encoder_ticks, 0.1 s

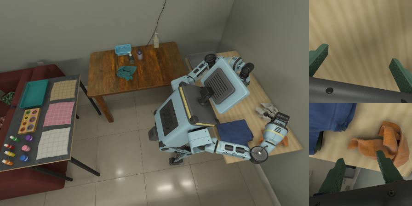R joints 132 34 -88 77 93 -94 101, 623 -222 1010, 14 1 -99, 83 54 12, 55. L joints 141 34 -88 87 106 -104 110, 540 192 1073, 1 0 -100, -83 56 0, 109. Torso joints 362. Base. Camera -287 -599 2207, 6 55 -83, 99 -16 -4
3554,2435,1047,2929,3104,974,3198,55,3647,2440,1052,3034,3254,860,3303,109,362,0,0,2048

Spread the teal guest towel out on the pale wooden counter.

3529,2444,1042,2919,3070,1013,3171,41,3647,2440,1052,3034,3254,859,3303,109,362,0,0,2048
